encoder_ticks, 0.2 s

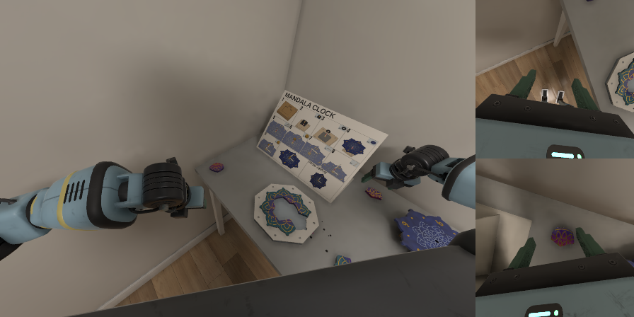R joints 52 81 -54 90 -113 56 44, 449 -604 61, 30 -17 -94, -50 -87 0, 80. L joints 86 32 -83 123 -126 93 81, 419 90 133, 32 -4 -95, -10 -99 1, 71. Torso joints 474. Base. Head -9 46. Camera 147 -12 595, 69 -11 -72, -15 -99 0
2645,2966,1430,3067,766,2686,2549,80,3025,2415,1106,3446,610,3105,2972,71,474,0,0,2048,1949,2569

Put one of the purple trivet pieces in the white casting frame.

2641,2966,1428,3066,763,2681,2553,80,3025,2415,1106,3446,610,3105,2972,71,474,0,0,2048,1948,2568
